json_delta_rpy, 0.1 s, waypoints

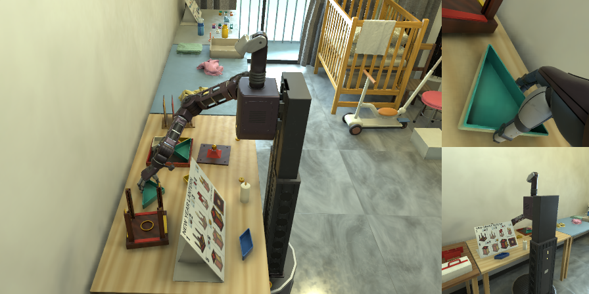R 518 42 31, 0 0 -100, 86 51 0, 73, tips 12 -4 105, 20 85 106, 5 77 105, -8 34 53, -18 33 48. Base. Camera 184 1334 1226, 0 -81 -59, -100 -2 2

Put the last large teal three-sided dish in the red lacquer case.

{"arm": {"position": {"x": 1.4, "y": -1.2, "z": 13.7}, "grip": 0.72, "thumb": {"thumb_x": 1.8, "thumb_y": 23.8, "thumb_z": 2.2}, "index": {"index_x": -1.1, "index_y": -13.2, "index_z": 2.0}, "middle": {"middle_x": 0.0, "middle_y": -14.0, "middle_z": -2.0}, "ring": {"ring_x": 0.0, "ring_y": 0.0, "ring_z": -2.7}, "little": {"little_x": 0.8, "little_y": 0.6, "little_z": -2.3}}, "base": {"forward": 0.4, "left": 0.3, "turn_left": 0.0}}
